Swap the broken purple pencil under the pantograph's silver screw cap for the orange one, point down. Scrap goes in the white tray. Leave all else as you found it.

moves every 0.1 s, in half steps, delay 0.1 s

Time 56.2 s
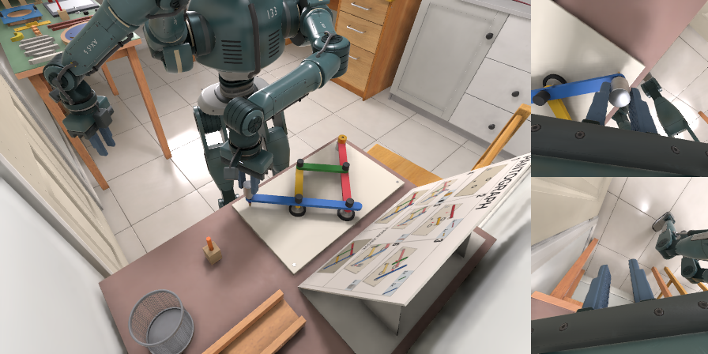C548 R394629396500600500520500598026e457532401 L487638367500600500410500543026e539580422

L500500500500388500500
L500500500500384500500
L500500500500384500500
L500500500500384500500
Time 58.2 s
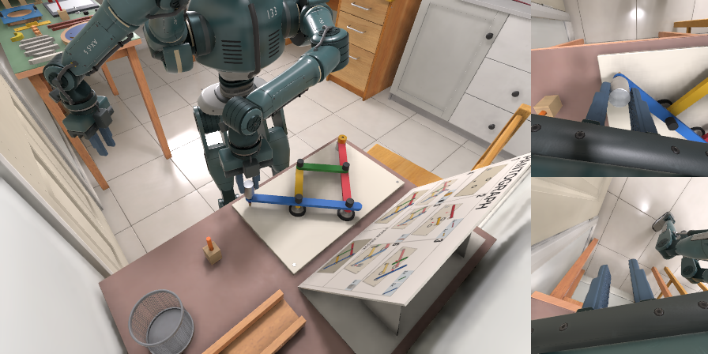C548 R394629396500600500520500598026e456532401 L487638367501600500585500553026e538575422

L498500500500384502500
L498500500500384502500
L498500500500384502500
L500500500500384502500
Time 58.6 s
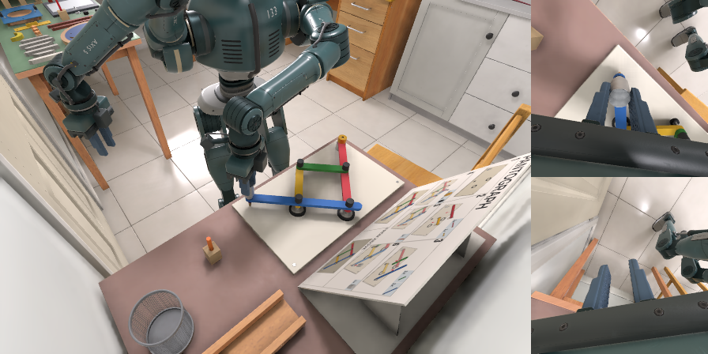C548 R394629396500600500520500598026e456532401 L487638367500600500518500598026e538573423

L500500500502384502500
L500500500502410502500
L500500500500452500500
hold
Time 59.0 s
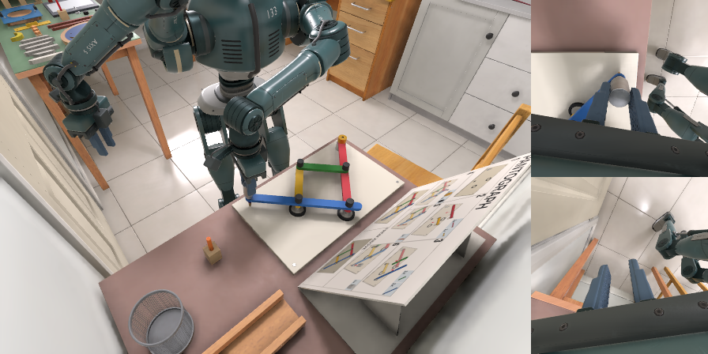C548 R394629396500600500520500598026e456532401 L487638367500600500450500587026e537572423

hold
hold
L500500500500500500510
hold
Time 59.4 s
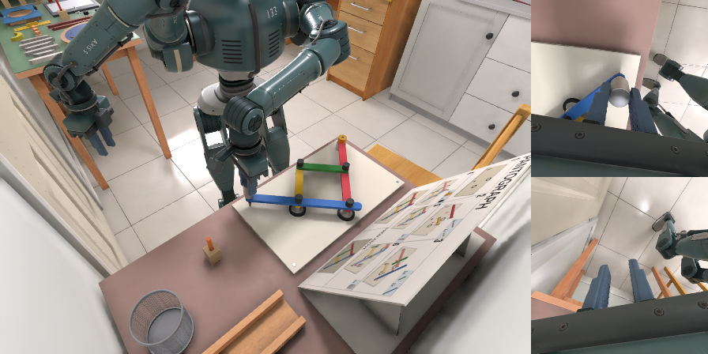C548 R394629396500600500520500598026e456532401 L487638367500600500448500586027e537572423

hold
hold
L500500500500524500500
L500500500500570500500
